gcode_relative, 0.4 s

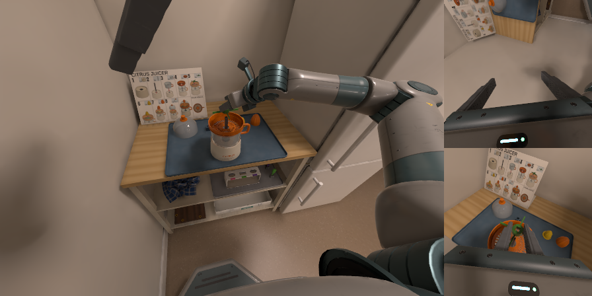R 670 -150 247, 71 30 -64, 39 -92 0, 31. L 410 62 550, 38 63 -68, -84 -8 -54, 128. Base. Head -12 45. Camera 133 -19 568, 68 -15 -71, -21 -98 0

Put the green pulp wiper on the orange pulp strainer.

T1 G91 G1 X-6.5 Y0.8 Z0.0 A0.0 B0.3 C-1.3 S0.0
T2 G91 G1 X0.3 Y0.2 Z-0.1
